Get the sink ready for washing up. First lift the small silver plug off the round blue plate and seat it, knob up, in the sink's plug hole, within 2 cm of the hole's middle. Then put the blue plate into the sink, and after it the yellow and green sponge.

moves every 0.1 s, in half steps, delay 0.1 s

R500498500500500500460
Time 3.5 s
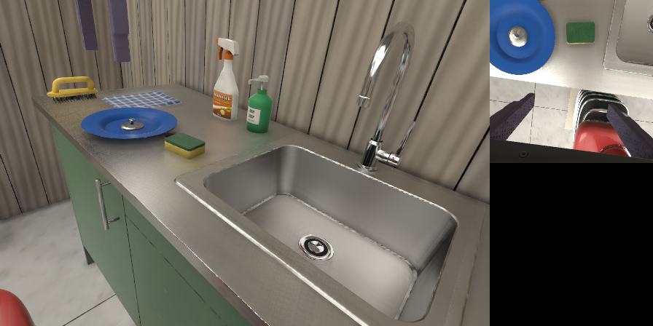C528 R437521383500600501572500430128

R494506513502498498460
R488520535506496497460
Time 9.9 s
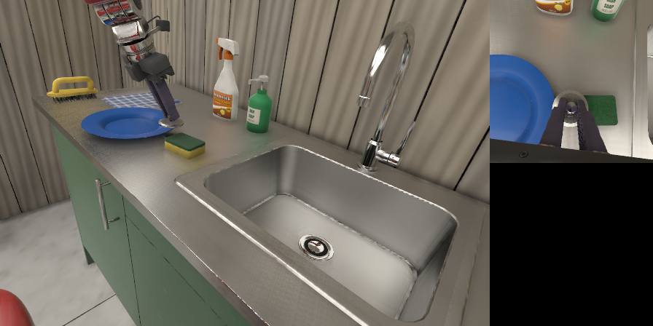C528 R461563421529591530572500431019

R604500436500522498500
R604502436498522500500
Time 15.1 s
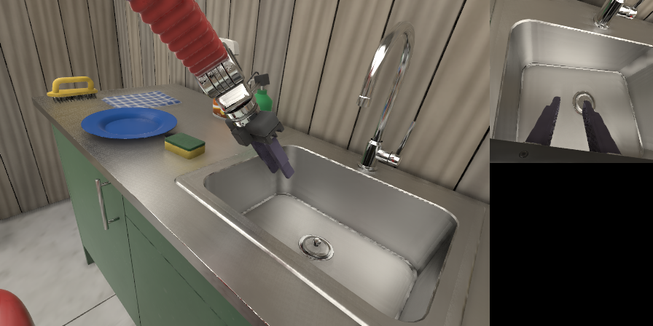C528 R530577389560579517556474421040

R411438537490476477500
R408442533489476476500
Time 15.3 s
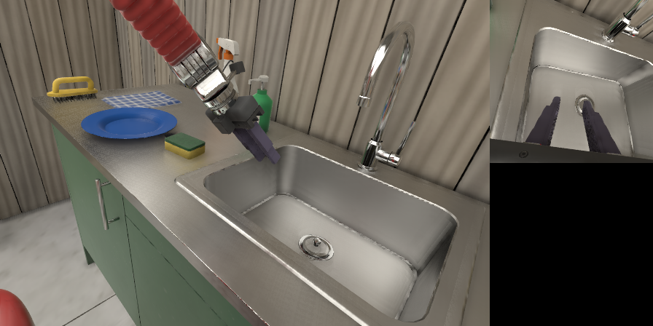C528 R521571393564574519560466428040

R404448532487476476500
R400454529487476476500
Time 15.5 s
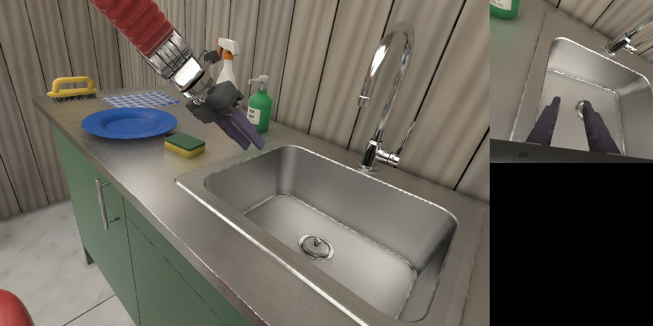C528 R512565396569569521563458434040

R397460525487476476500
R394470520487476476500
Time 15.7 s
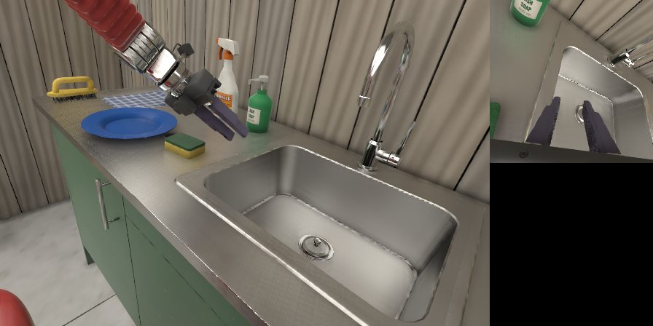C528 R501561399573564524564450442040

R391480516487474476500
R388488510488474478500
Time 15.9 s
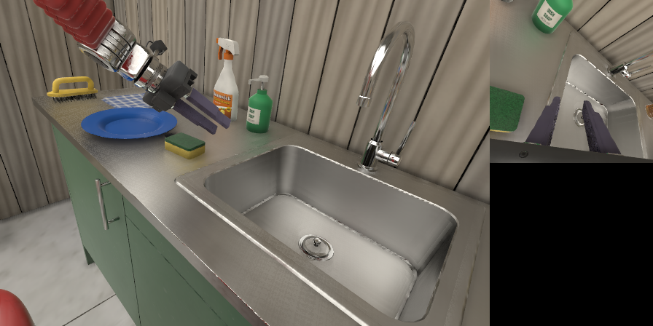C528 R490558402576559528564441450040

R387494507490476477500
R387498505490476477500
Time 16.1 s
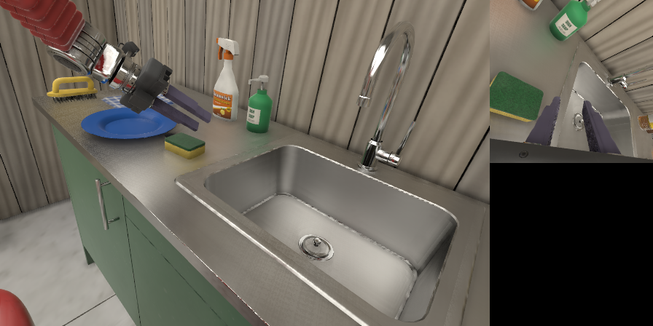C528 R476557403578553533562433460040

R387502505488476478500
R387504503488476478500
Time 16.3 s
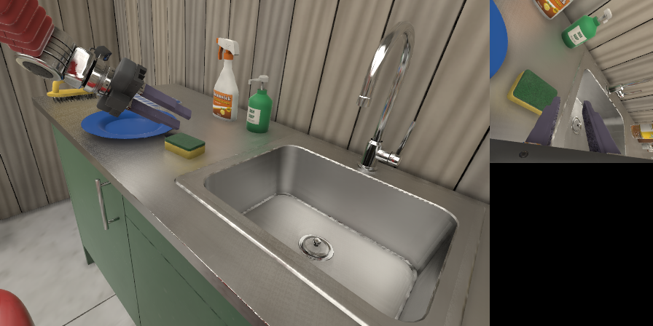C528 R467557403579549537561428466040

R387504503490478477500
R387504503490478477500
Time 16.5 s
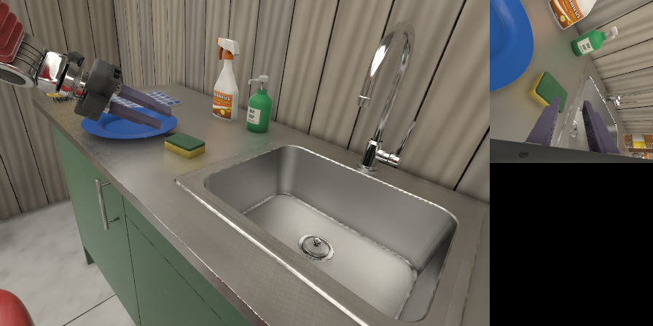C528 R455558404579544541557422475040

R387506505487476476500
R387506503487476476500
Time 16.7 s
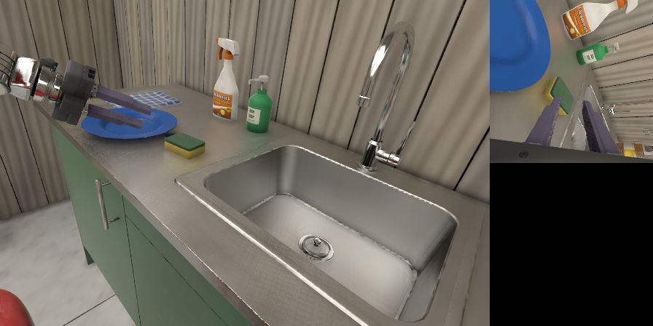C528 R444558405579539546552417482040

R387506503488476478500
R385504503490476477500
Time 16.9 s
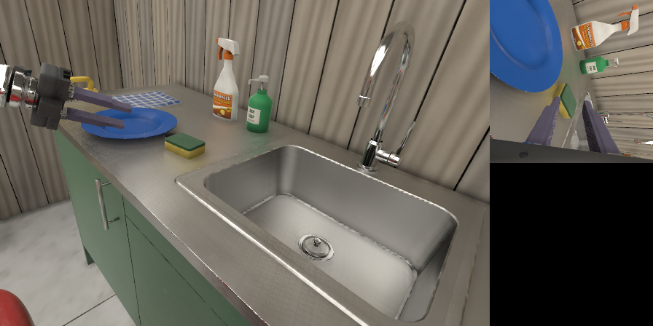C528 R432559405579535551546412490040

R385506505490476477500
R389512506488476478500
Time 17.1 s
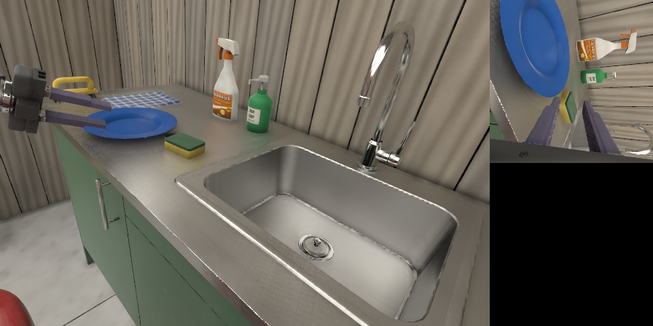C528 R420560405577531556539408497040

R398520509488476478500
R423534514488476478500
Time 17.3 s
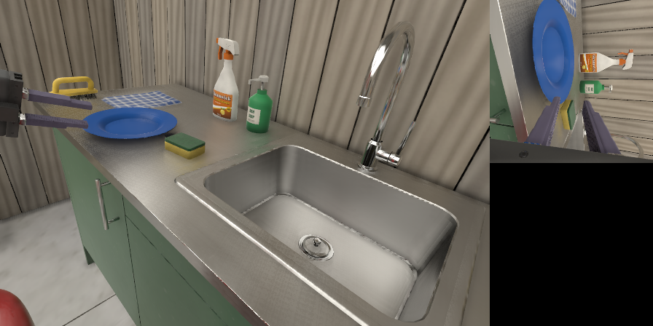C528 R409561406574528561532405504040

R452546517490478477500
R481546518493482483500
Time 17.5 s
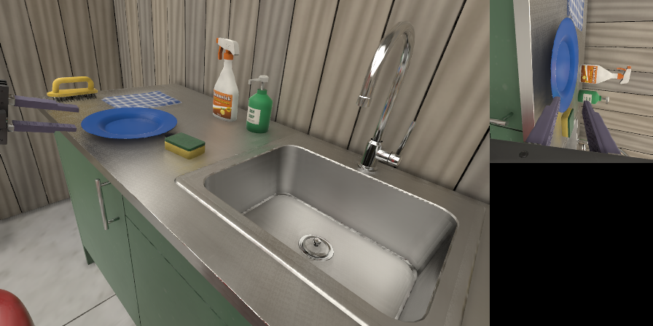C528 R402565408571524566523403511040

R496538513494486489500
R503522508
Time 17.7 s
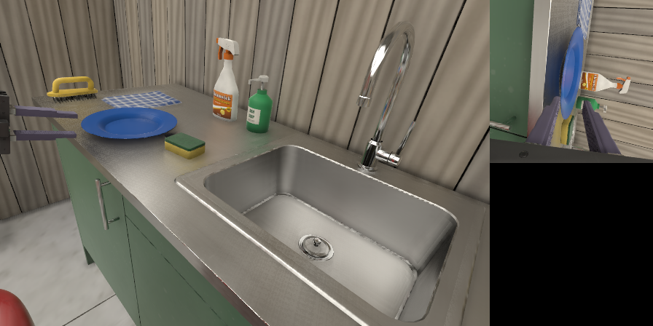C528 R400570410569522569517402514040

hold
R500498500500500500500
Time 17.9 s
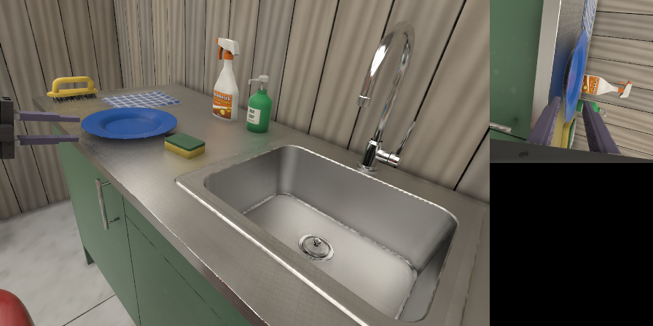C528 R401572410567522571515402516040

hold
R500498502
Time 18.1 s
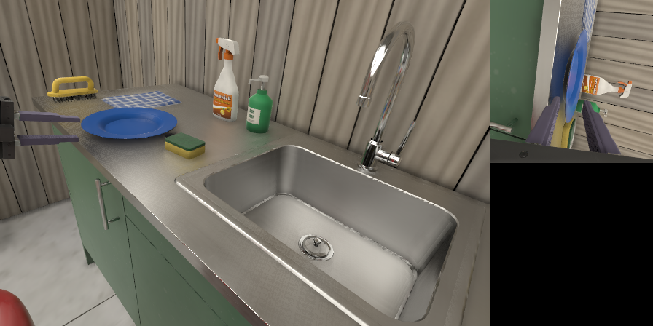C528 R401572410567522571515402516040

R502502520
R503504538
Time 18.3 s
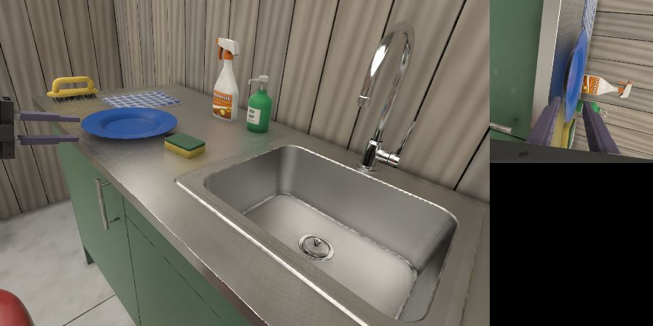C528 R401572412567522571515402516040

R505506552
R508504555
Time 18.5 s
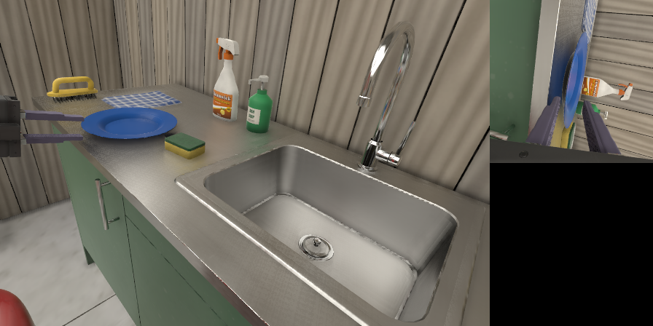C528 R401573415568522570515402516040

R515506550
R518502541
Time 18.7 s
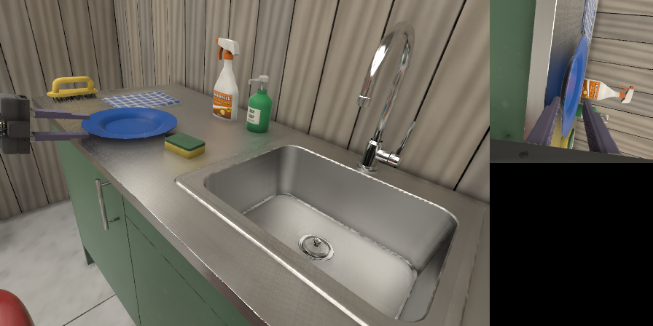C528 R402574421568522570515402516040

R520502529
R516498519
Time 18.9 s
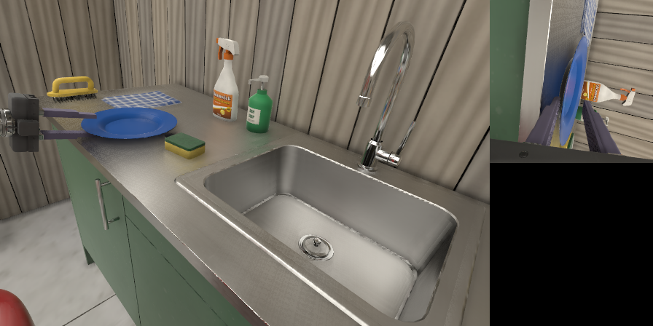C528 R404574425568522570515402516040

hold
R502498502
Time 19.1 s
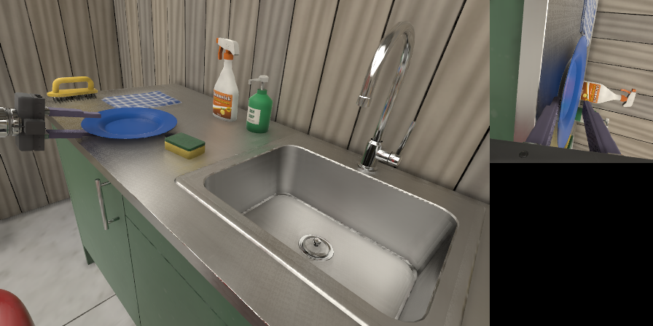C528 R406574427568522570515402516040

hold
R500498500500500500460
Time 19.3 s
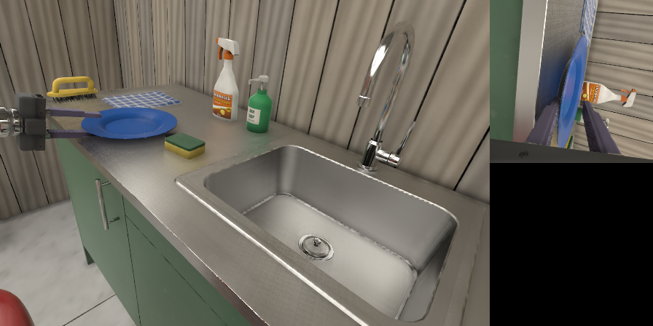C528 R406574427568522570515402516040

hold
hold
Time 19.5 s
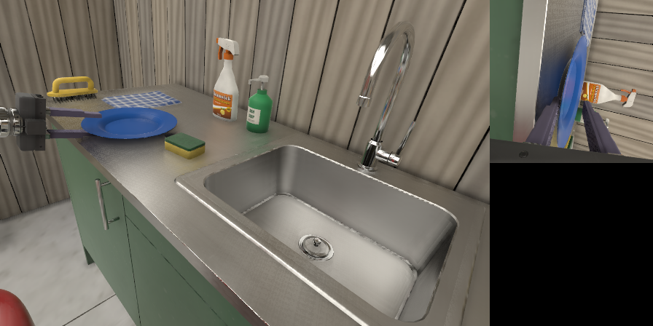C528 R406574427568522570515402516040

hold
hold
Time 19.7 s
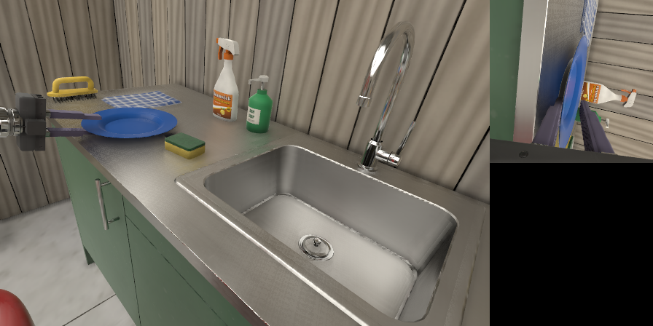C528 R406574427568522570515402516026

hold
hold
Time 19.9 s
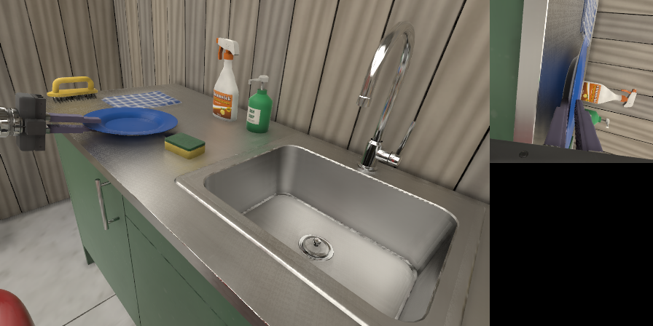C528 R406574427567522570515402516008

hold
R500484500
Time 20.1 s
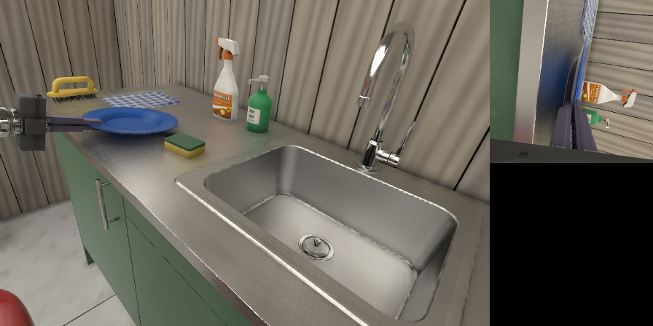C528 R406574427567522570516403516004

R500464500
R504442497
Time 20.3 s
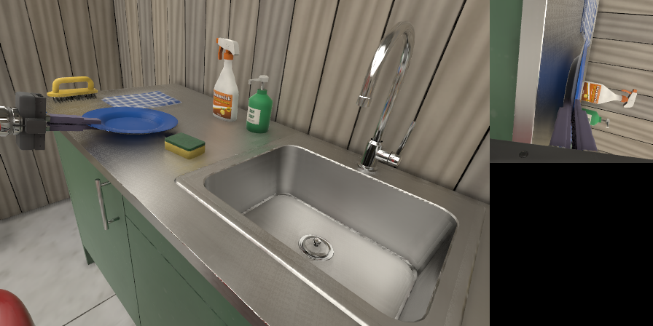C528 R406574427567524570516403517004

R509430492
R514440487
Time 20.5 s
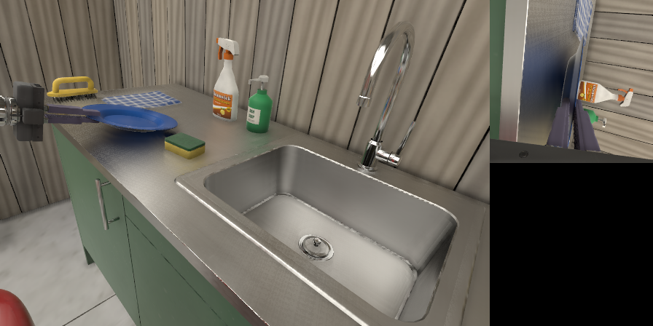C528 R407567426567523570516403516010

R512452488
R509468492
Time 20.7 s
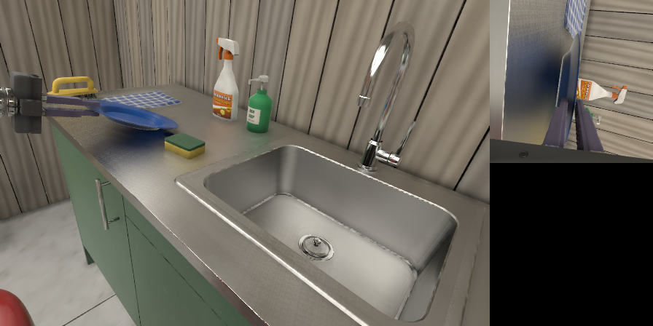C528 R408561425567522571516403516015

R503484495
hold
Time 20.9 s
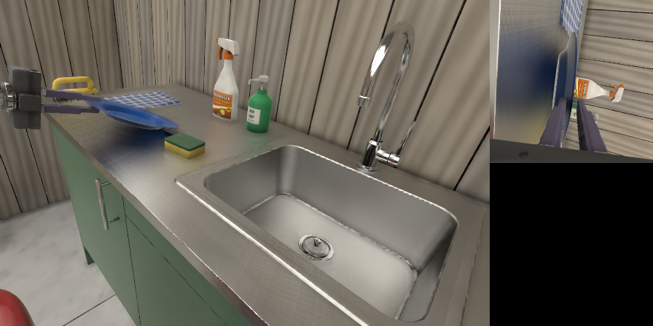C528 R409559424567522571515402516021

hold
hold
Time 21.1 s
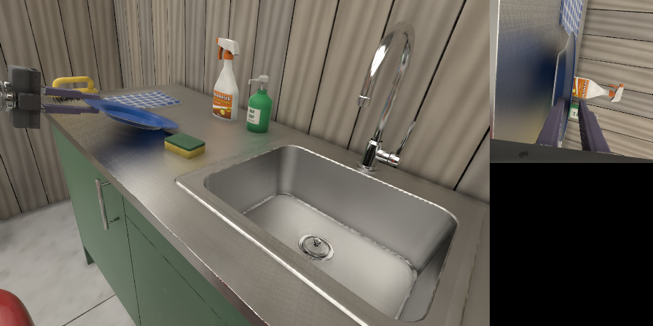C528 R409559424567522570515402516026

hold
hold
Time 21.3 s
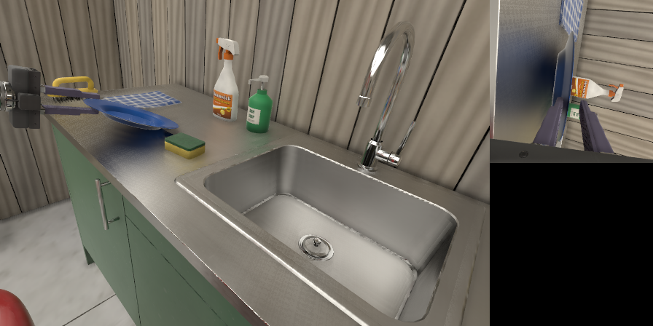C528 R409559424567522570515402516025

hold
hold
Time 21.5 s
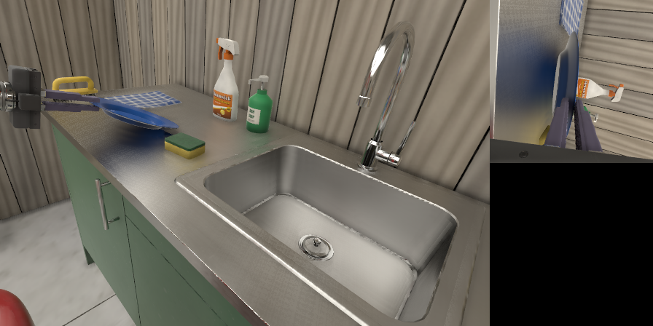C528 R409559424567522570515402516009

R500498500500500500531
R500512500
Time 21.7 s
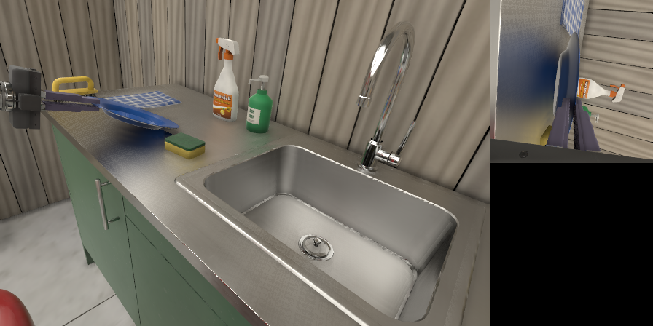C528 R409559424567523570516403517008

R500528500504500497500
R502542500
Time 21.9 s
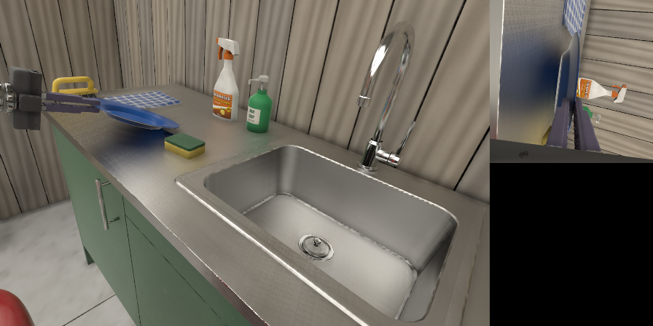C528 R409562424567523570516403517018

R502546500
R500542500
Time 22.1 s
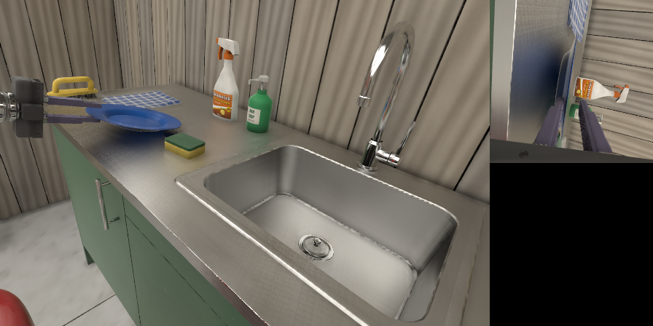C528 R409566424567522570515403516032

R500534498
R500524500
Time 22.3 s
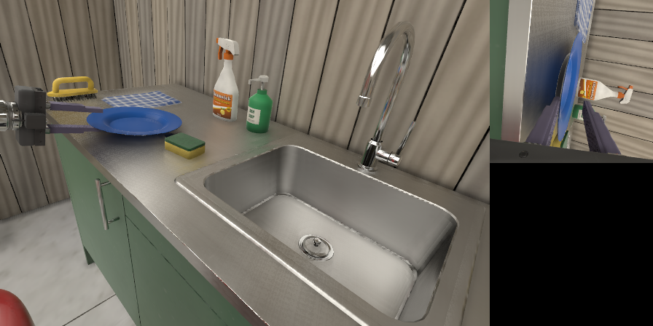C528 R409571424568522570515402516040

R500520500
R500510500
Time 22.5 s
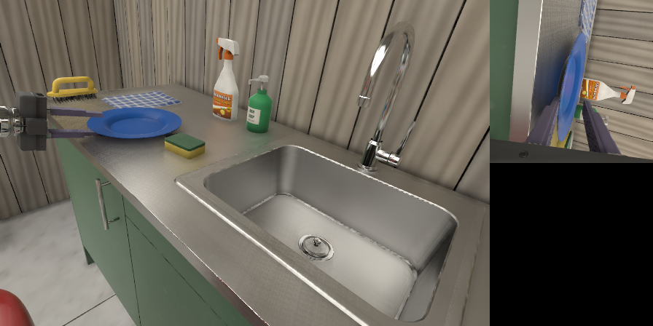C528 R409573424568522570515402516040

hold
hold
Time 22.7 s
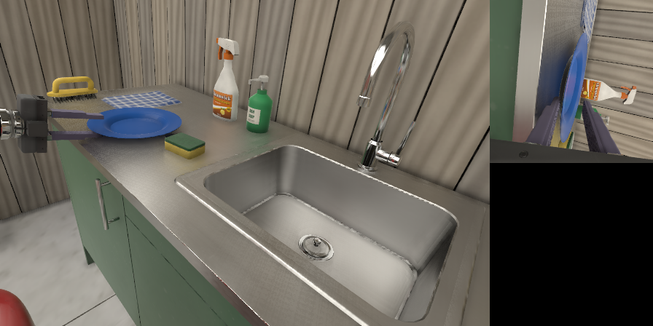C528 R409574424568522571515402515040

hold
R501498508
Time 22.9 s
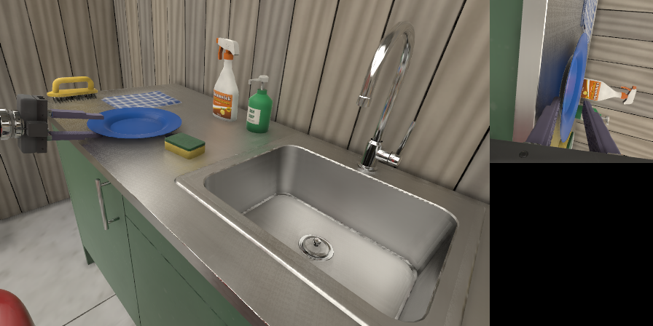C528 R409574424568522571515402515040

R503498516
R504500522
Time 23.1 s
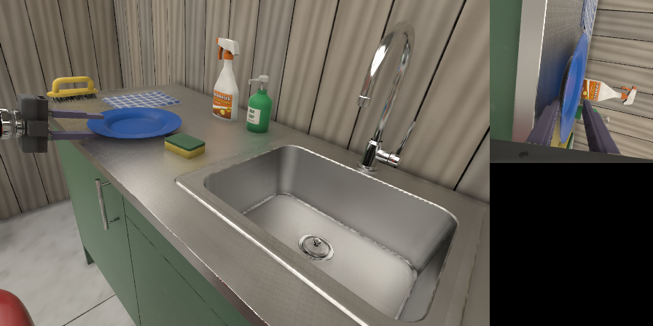C528 R409574425568522571515402515040

R501500518
R500498512
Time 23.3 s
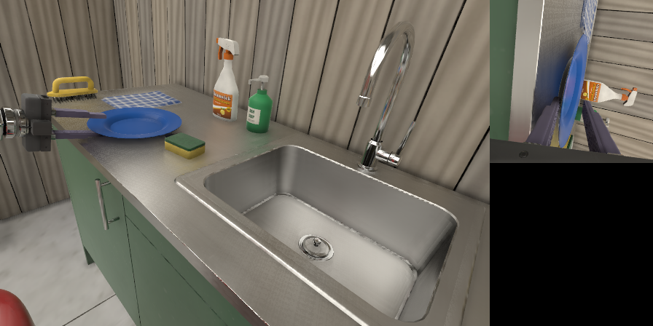C528 R409575427568522570515402516040

hold
hold
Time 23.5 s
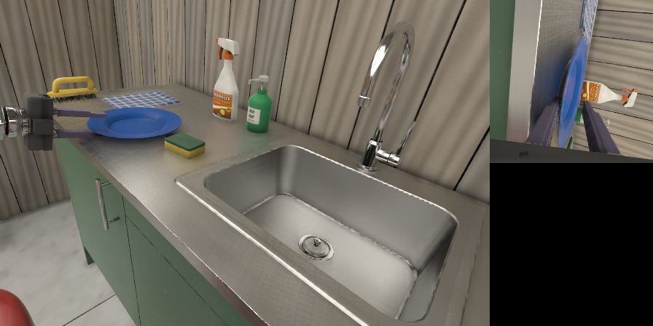C528 R409574428568522570515402516040

R500498498500500500460
hold
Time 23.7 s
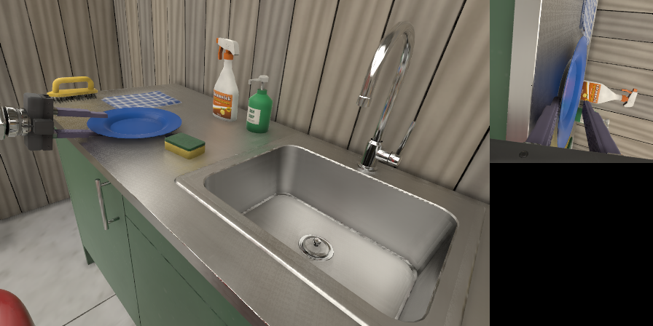C528 R409574428568522570515402516040

hold
R500498500
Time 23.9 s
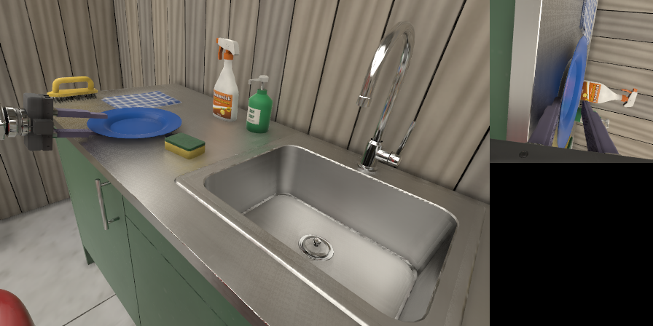C528 R409575428568522570515402516032

hold
hold
